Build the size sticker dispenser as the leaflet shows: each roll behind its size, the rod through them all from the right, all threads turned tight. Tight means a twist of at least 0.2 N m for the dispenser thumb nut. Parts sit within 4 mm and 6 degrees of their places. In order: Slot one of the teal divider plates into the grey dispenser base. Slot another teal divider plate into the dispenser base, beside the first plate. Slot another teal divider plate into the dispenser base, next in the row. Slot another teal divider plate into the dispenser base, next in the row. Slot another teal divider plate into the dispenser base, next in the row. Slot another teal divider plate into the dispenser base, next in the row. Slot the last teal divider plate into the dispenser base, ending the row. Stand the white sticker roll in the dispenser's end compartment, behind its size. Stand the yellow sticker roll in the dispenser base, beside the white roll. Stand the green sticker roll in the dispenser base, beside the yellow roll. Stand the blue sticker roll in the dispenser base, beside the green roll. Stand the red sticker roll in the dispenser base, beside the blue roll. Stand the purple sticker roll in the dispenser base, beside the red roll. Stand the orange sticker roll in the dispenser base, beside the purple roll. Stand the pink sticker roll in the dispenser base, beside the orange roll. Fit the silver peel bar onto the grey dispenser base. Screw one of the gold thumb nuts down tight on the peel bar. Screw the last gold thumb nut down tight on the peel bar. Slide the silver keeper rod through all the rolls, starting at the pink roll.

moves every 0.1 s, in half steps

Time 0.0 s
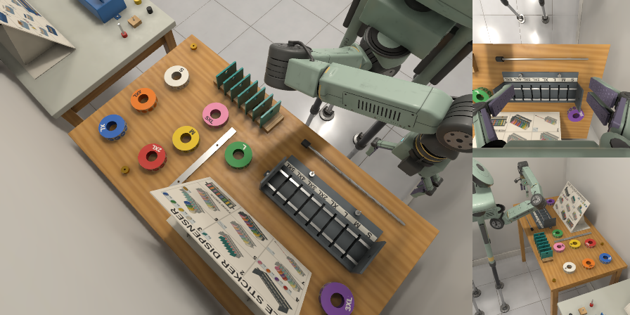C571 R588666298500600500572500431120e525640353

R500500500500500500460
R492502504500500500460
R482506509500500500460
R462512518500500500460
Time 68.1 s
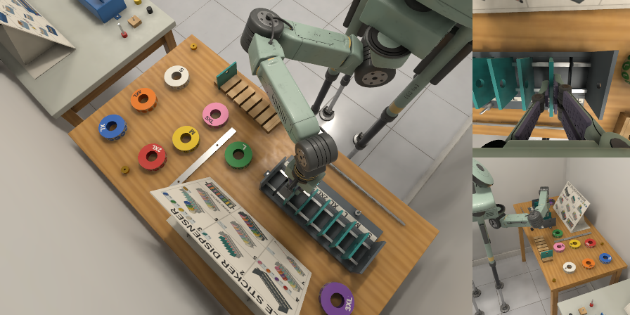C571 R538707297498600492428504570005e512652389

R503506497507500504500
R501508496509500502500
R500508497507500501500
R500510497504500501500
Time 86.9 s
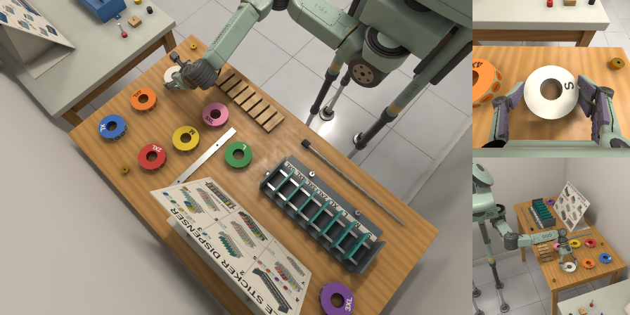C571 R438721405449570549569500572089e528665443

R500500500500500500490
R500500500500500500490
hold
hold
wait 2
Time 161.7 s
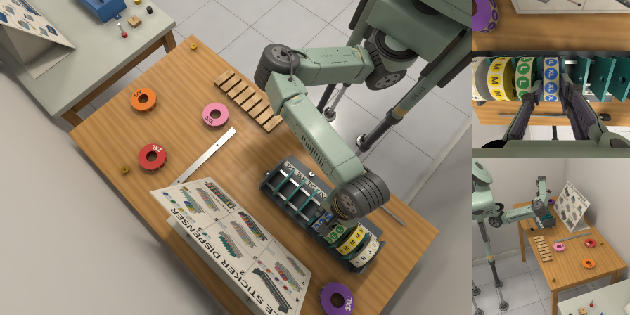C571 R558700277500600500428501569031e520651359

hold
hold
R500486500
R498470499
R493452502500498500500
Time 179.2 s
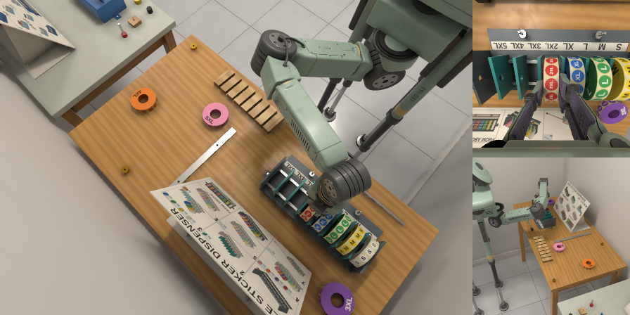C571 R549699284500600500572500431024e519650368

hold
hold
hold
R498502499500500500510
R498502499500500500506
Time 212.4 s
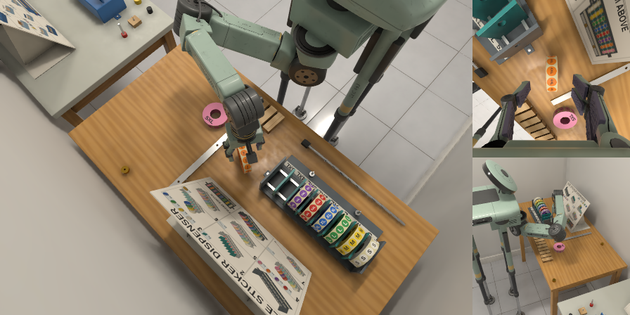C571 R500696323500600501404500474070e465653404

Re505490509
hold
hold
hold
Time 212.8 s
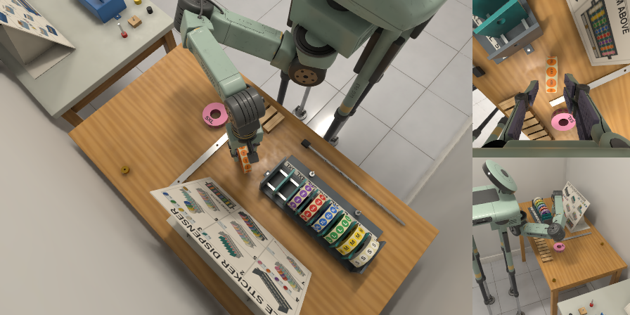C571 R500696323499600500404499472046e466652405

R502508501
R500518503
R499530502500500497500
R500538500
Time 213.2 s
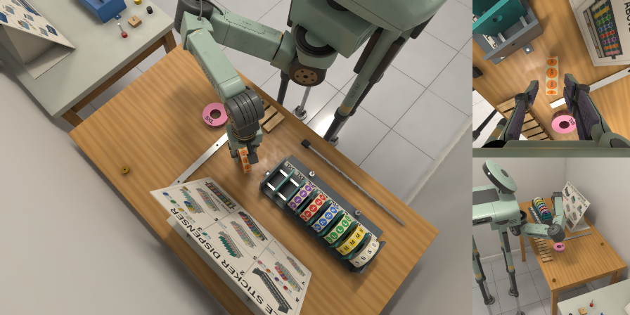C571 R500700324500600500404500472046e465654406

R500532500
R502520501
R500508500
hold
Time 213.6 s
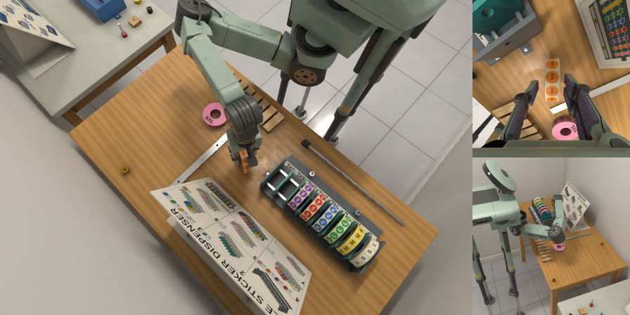C571 R500705324500600500404500472046e465656406

hold
R500500500500500500460
R500500500500500500460
R500500500500500500460
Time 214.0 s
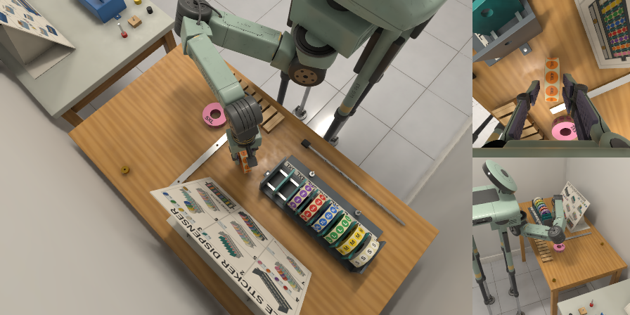C571 R500705324500600500404500472038e465656406

R500500500500500500462
hold
hold
hold
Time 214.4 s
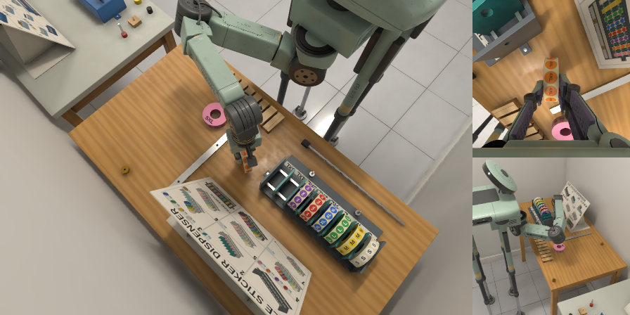C571 R500705324500600500404500472025e465656406

hold
hold
hold
R500486500
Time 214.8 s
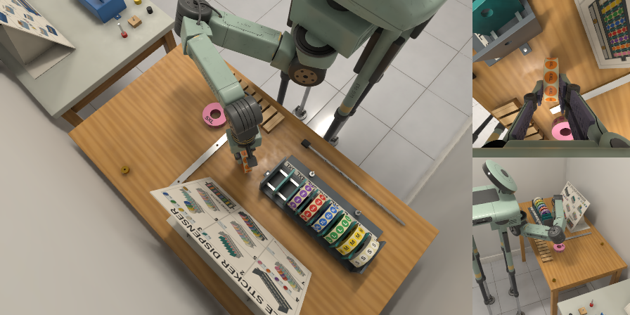C571 R500705324500600500404500472025e465656406

R500472497
R500460484499506502500
R499452467500514500500
R498448446502524501500
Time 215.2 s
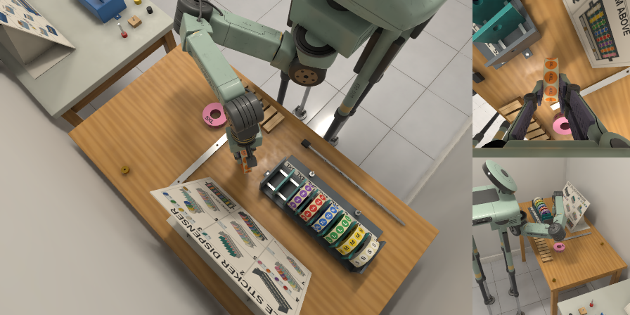C571 R500697320500600500403500477025e466651403

R497442429500530500500
R496438421499534502500
R497434419499536502500e514466421
R503434419499538502500e512480414
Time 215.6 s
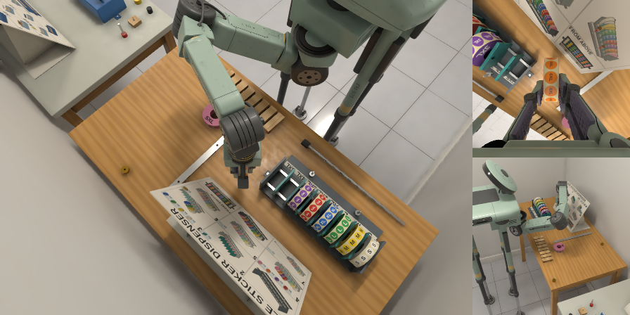C571 R499683304500600501400500502025e469641386

R512442424499540502500e520474423
R530456442499542502500e518482435
R552472466499544502500e515490448
R573494494500544500500e506504465
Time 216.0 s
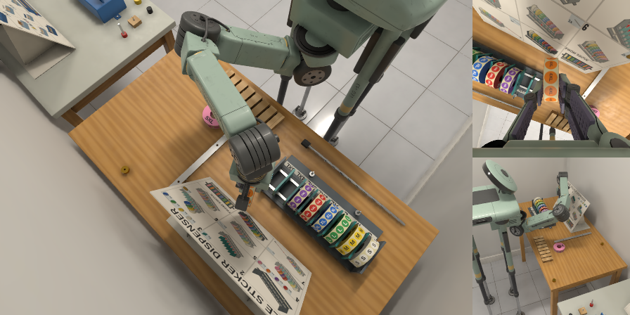C571 R506674291500600500406499534025e473637371

R586512515500542500500e504502480
R591522529500540500500e499510483
R588526535498536499500e499510483
R575524532500528497500e497516479
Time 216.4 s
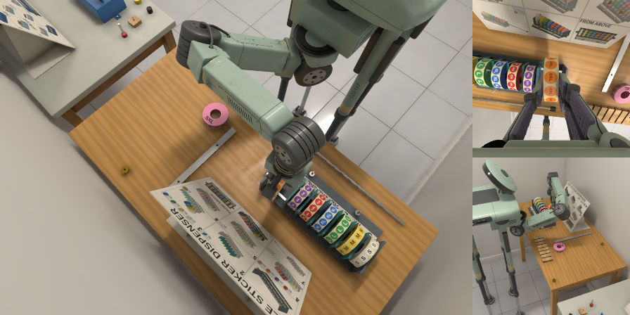C571 R525678296499600500420500560025e473639367

R560520525501522498500e500512479
R535518514501514498500e500508487
R516518509
hold
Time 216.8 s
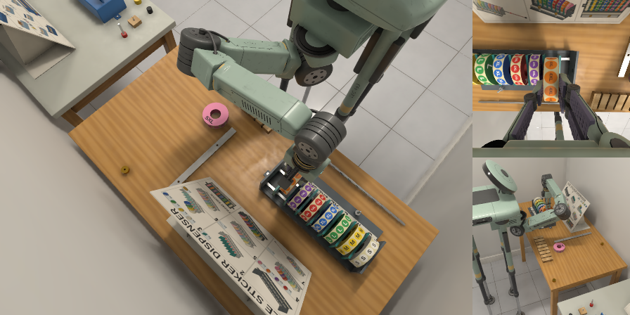C571 R534682300500600500428500569025e473640364

R500504500500500500500
hold
hold
R499508502
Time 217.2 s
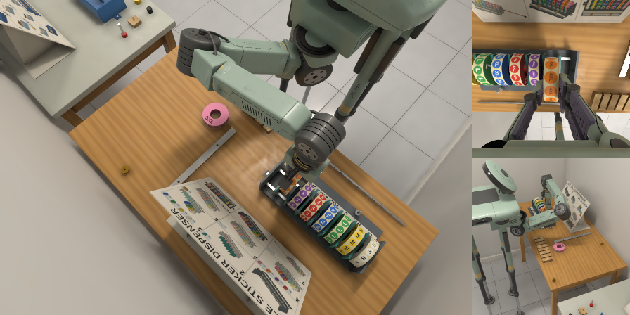C571 R534683300500600500428500569025e473641364

R496520502
R497540500498502499500
R500556500
R500560500
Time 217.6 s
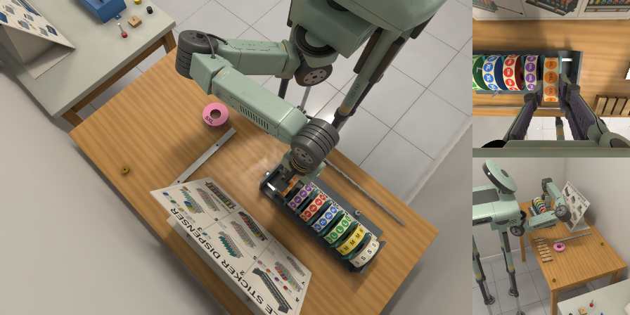C571 R534691300500600500428501570025e471644364

R500554500
R500538500
R500520500
R499508502
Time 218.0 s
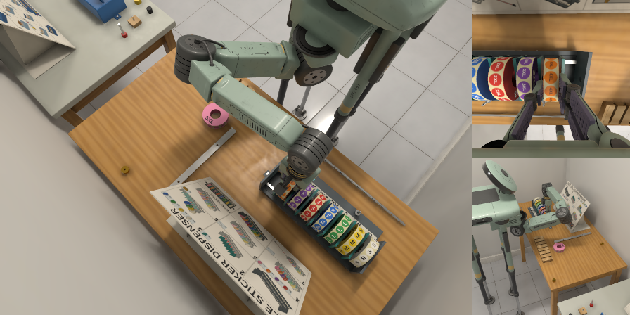C571 R534700300500600499428501570025e470647364

hold
R502502501
hold
R500500500500500500500
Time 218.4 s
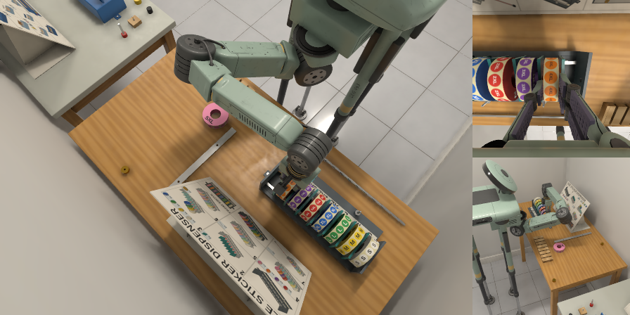C571 R534700300500600499428501570025e470647364

hold
hold
hold
R500500500500500500510
R500500500500500500506
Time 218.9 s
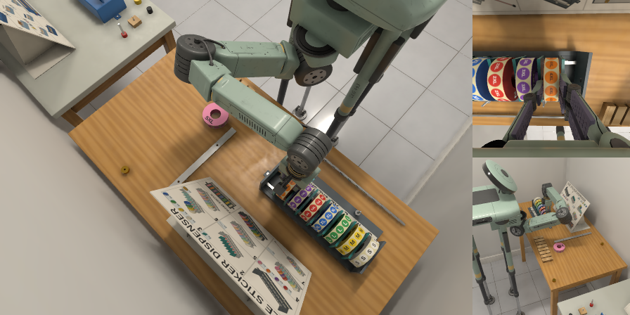C571 R534700300500600499428501570026e470647364

hold
hold
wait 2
R502486501503500500500
R502470501503498500500
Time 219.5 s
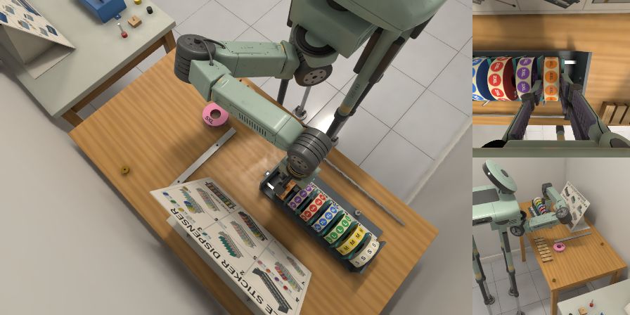C571 R534699300500600500428501570031e470647364

R493456502500496500500
R481450505500492500500
R458468509500484500500
R436496514500474500540
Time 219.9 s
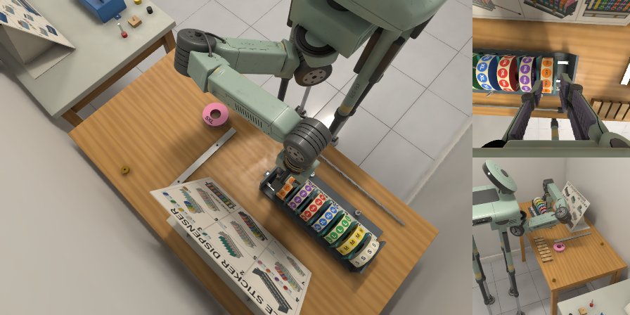C571 R529690301500600500423501564031e469645368

R412510520500466500540
R398516524502460501540e472542568
R396518527502458501540e483524577
R395518529499456502540e492508587
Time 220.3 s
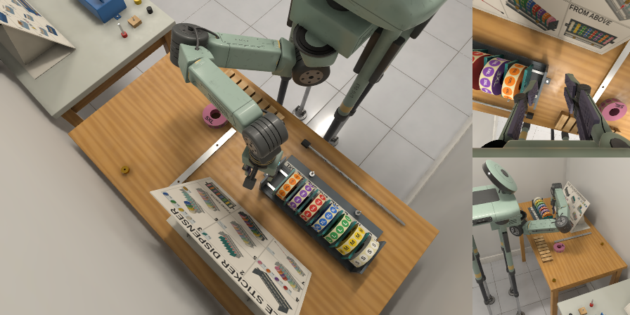C571 R508693306501600500408501540053e464654382

R397516539496454502540e494516594
R407514552492452501540e502518603
R418512570488448498536e512518625
R435508584484448497500e520536632
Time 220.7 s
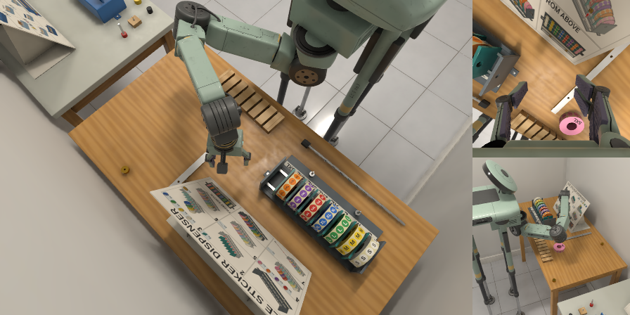C571 R489696315502600496400502509084e464658406

R456506596477448496500e529562639
R474504606474450494500e547568646
R490500609474454494500e559576635
R500500609474456491500e572578626
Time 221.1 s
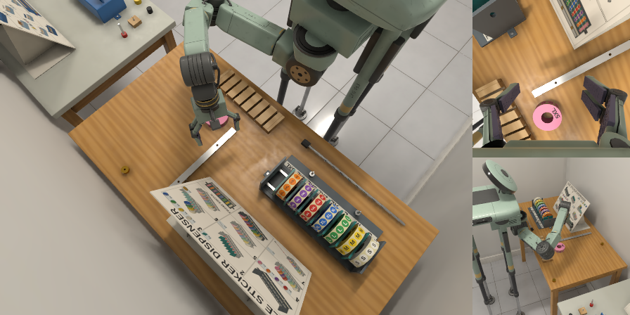C571 R480697340511597478406503466106e474673437

R502504606472456490500e582574611
R499508598470458486500e585568592
R493522577467464477500e572580563
R486536554465470473500e554580535
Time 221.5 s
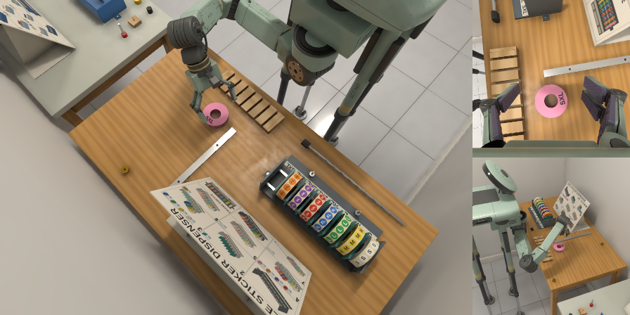C571 R480699361530587461421501439106e492690457

R485540534468474473500e535576514
R488534521475482477500e520546504
R491532511486490486500e516512509
R496528505495496493500e512500510
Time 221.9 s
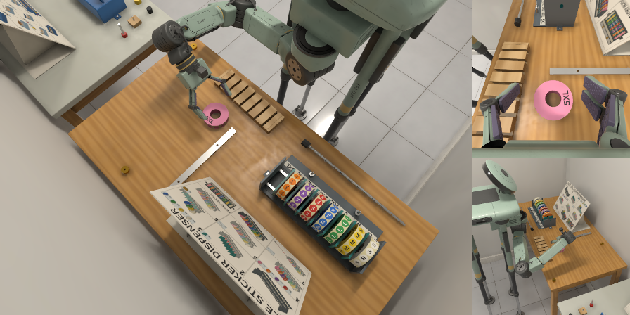C571 R477707366550571451430500428106e498701460

R499516502e503502503
hold
hold
hold
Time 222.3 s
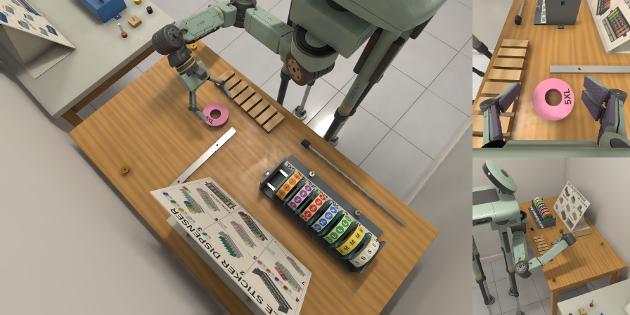C571 R477709367551571451431500428106e499701461

R497508500
R494520500
R494538500
R494548500
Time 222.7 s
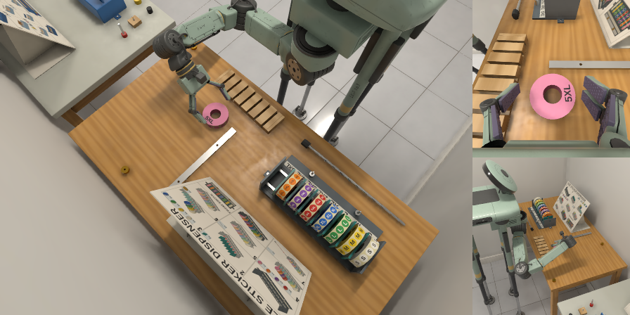C571 R476715367551571451431501428106e499704460

R497542500
R500526500499500502500
R500512500
R500504500
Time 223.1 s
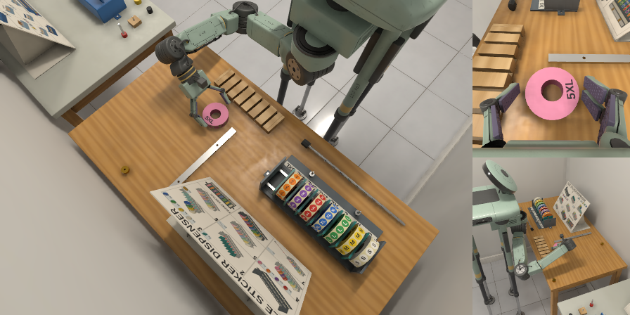C571 R476720367551571451431500428106e501709460

hold
R500500500500500500460
R500500500500500500460
R500500500500500500460
R500500500500500500460
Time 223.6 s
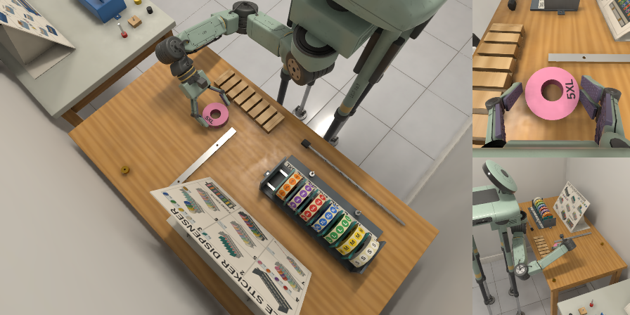C571 R476720367551571451431500428095e501709460

R500498500500500500460
R500500500500500500490
R500500500500500500490
R500500500500500500490
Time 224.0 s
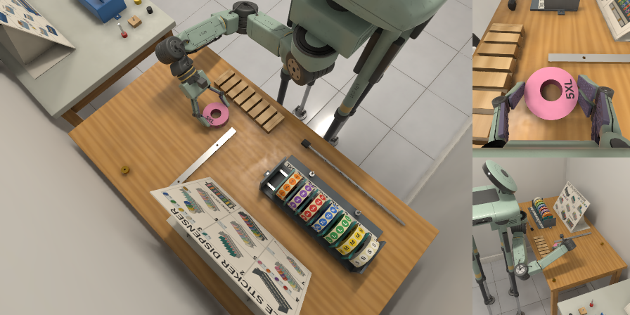C571 R476720367551571451431500428089e501709460

hold
hold
R500486500
R501470498503500500500
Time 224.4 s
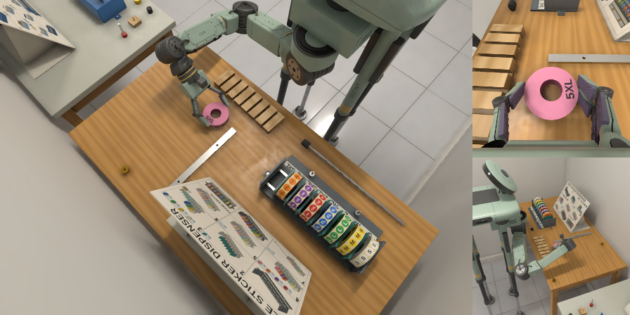C571 R476719367551571451431500428089e501708460

R504464493506504500500
R507466482510510498500
R515478466518518494500
R523490451529526490500e471434494
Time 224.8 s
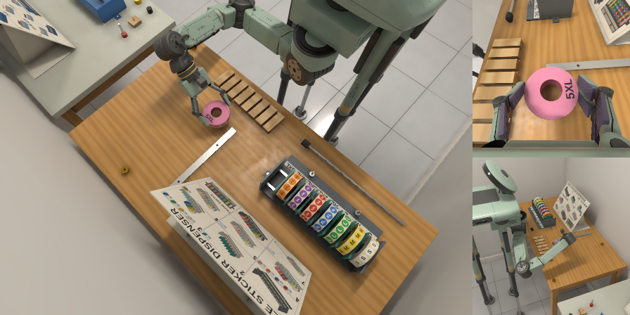C571 R477712363549574454425507434089e497700460

R529496438540536489500e459414484
R532496430550546487500
R531496432553550487500
R529494438556552487500
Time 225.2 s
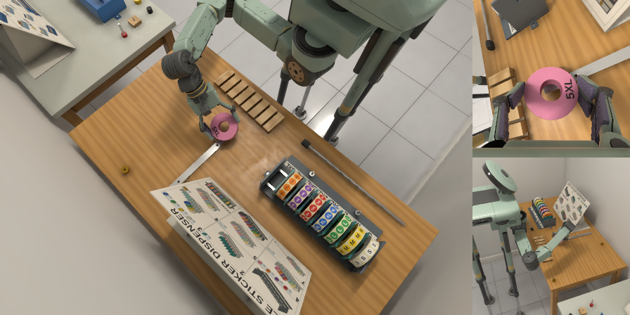C571 R483712350544583465413530462089e486678452

R526494444557552485500
R523496451557552485500
R519496459557552485500
R517496464558552486500e464446412
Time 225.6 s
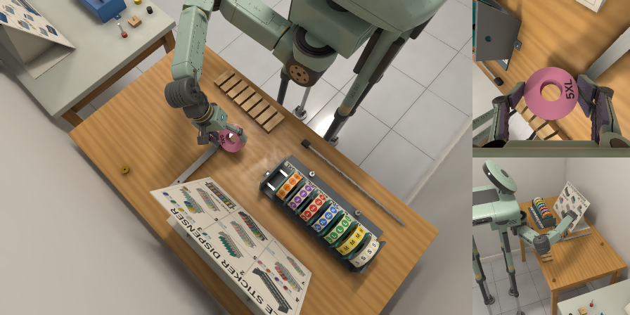C571 R489711338544589487412545515089e476655433

R517496467558552486500e459488416
R517496467557552485500e466492416
R517496467557552485500e470498420
R517496470556550487500e476500425
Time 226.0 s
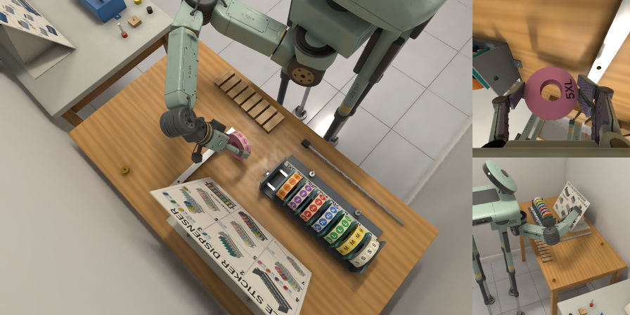C571 R493710330554584509437533570089e468652415

R516496472554546488500e485488430
R513496472549542489500e486500442
R512498476536534491500e485520462
R507500485526524493500e491516477
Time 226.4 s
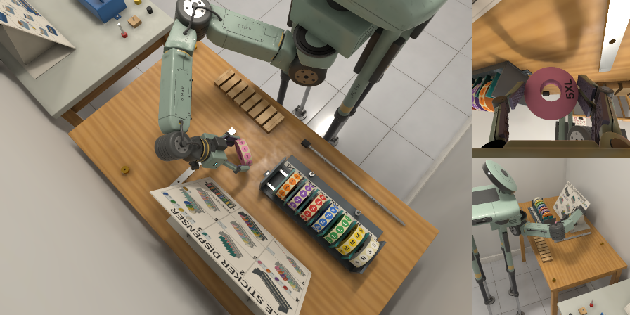C571 R496709324565574519465507593089e465653402

R505508491517516496500
R503516497507506498500
hold
R500504500
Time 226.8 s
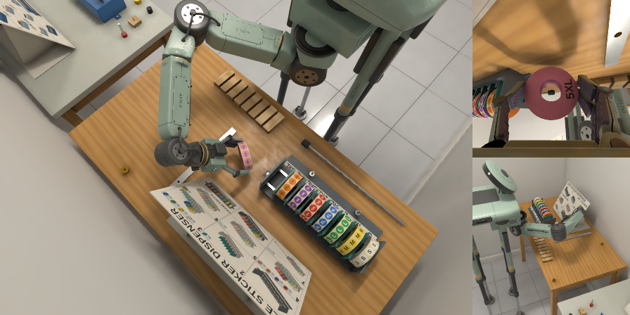C571 R497712323568571520472500596089e464655400

hold
R500500500500502500500
hold
R500500500
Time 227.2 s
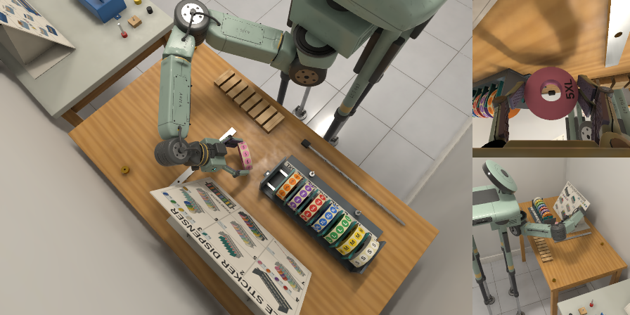C571 R497712323568571519473500596089e464655400

R500506500
R500514500
R500520500499498502500
R500520500500498503517
